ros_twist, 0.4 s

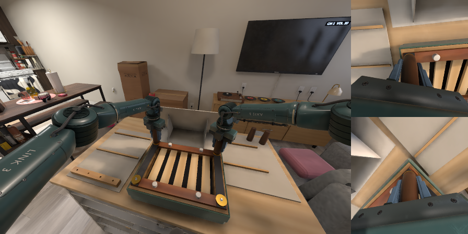R 549 -213 145, 0 0 -100, -70 -71 0, 36. L 624 115 147, 1 -1 -100, -51 -86 0, 35. Base. Camera 118 1 582, 86 1 -52, 1 -100 0

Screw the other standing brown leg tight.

right_twist: {linear: {x: 0.000, y: 0.000, z: -0.003}, angular: {x: -0.02, y: -0.01, z: -2.09}}
right_gripper: {position: 0.000}
left_twist: {linear: {x: 0.000, y: 0.000, z: 0.000}, angular: {x: 0.00, y: 0.00, z: 0.00}}
left_gripper: {position: 0.000}
cmd_vel: {linear: {x: 0.000, y: 0.000}, angular: {z: 0.000}}
